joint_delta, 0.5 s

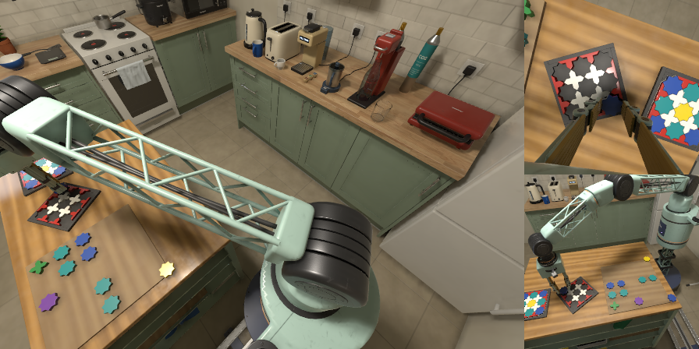R joints -27 75 39 0 67 -75, 1000 485 67, -1 0 -100, 98 20 -1, 51. Torso joints 262. Base. Camera 34 161 821, 43 -40 -81, -68 -73 0

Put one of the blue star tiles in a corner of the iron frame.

R500505500500487500489 B500500500
